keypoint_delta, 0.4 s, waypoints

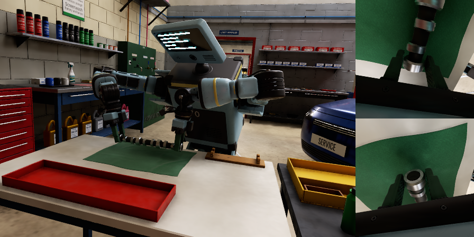R -238 306 1047, 24 97 -7, 30 -1 95, 39. L 22 301 963, -7 100 4, 31 -2 95, 39. Base. Camera 354, 1 19 98, 100 -6 0

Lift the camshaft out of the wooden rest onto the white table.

R496528501509501536485501462 L499529498496501490502500509 B500500500
